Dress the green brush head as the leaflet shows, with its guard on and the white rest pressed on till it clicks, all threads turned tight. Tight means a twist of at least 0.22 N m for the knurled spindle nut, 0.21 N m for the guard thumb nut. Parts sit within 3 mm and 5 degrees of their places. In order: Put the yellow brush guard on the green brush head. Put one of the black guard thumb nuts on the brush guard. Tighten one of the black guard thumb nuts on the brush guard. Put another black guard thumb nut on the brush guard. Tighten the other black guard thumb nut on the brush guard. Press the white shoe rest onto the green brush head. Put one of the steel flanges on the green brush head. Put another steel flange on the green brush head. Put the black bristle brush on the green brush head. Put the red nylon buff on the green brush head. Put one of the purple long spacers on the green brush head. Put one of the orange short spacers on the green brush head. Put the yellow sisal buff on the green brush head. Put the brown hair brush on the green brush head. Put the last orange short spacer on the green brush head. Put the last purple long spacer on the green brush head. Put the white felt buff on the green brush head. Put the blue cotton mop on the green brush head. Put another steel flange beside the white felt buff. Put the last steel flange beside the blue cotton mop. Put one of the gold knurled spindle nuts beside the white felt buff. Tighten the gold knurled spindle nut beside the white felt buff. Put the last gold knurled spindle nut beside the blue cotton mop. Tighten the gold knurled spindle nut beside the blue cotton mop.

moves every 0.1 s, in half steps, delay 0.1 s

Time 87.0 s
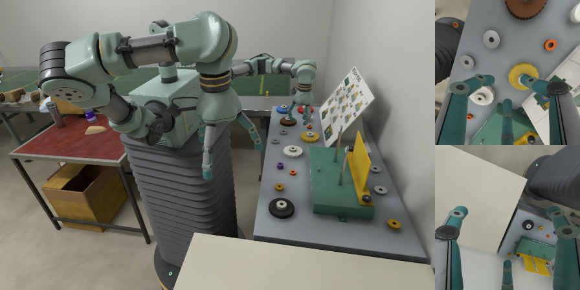C533 R494585371500600500539500592142t500418647i571541647m429541647e424534373 L586659535496600497567505574052t500534647i529483646m471483646e544605592

L558516602501500496500
L559518608501500496500
R497498500 L560522609504500495500
L559526608504502495500
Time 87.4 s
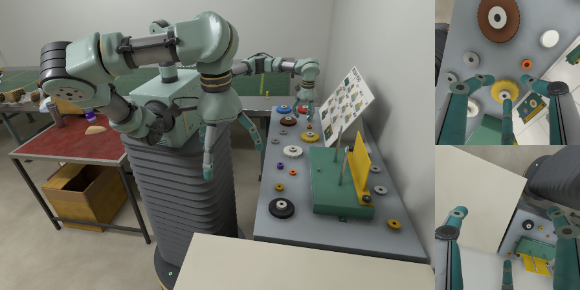C533 R494585371500600500539500592142t500418647i571541647m429541647e424534373 L596662552497600498567503574052t500534647i529483646m471483646e540605596

L553528596
L546526582503500497500
L533520558503500497500
L521514541
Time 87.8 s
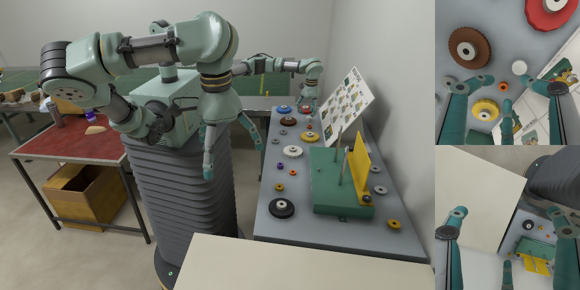C533 R494585371500600500539500592142t500418647i571541647m429541647e424534373 L605668570499600499568501573052t500534647i529483646m471483646e540606596

L509508523
L504502514
hold
L500498500
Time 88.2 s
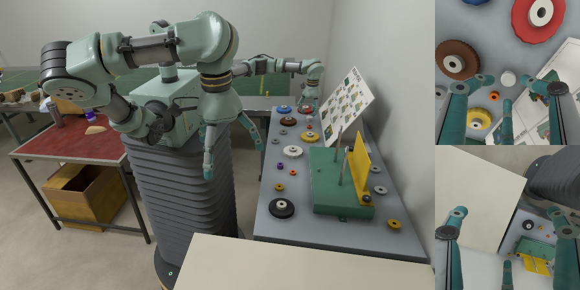C533 R494585371500600500539500592142t500418647i571541647m429541647e424534373 L609670576500600500568500573052t500534647i529483646m471483646e541607595

hold
hold
L497496500
hold
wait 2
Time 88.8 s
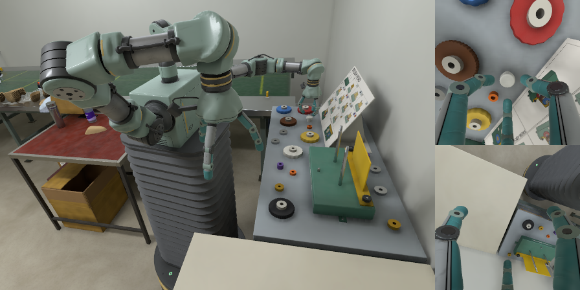C533 R494585371500600500539500592142t500418647i571541647m429541647e424534373 L609670576500600500568500573052t500534647i529483646m471483646e541607595

hold
L497496497
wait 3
L497510497
L497526495
L497536495
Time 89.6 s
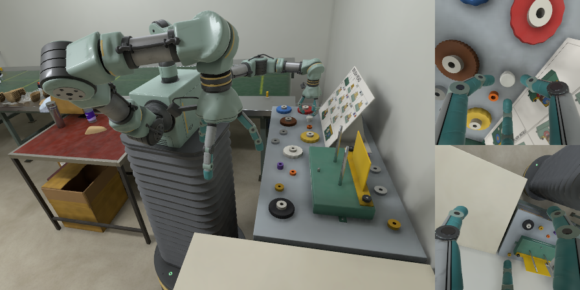C533 R494585371500600500539500592142t500418647i571541647m429541647e424534373 L609671576500600500568500573052t500534647i529483646m471483646e541607595

L497534497t500495500i497502500m503502500
L498526499t500487500i490506500m510506500
L497516500t500487500m510506500
Li490506500m510506500
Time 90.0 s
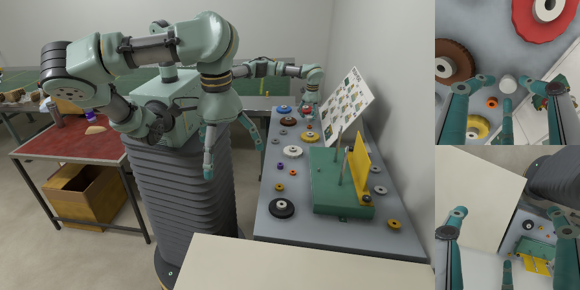C533 R494585371500600500539500592142t500418647i571541647m429541647e424534373 L609677575500600500568500573043t500529647i526485646m474485647e541610595

L497500500t500495500i496503500m505502500
Lt500495498i495503498m505503498
Lt500485493i483510490m518510490
Lt500476487i472516481m528516481
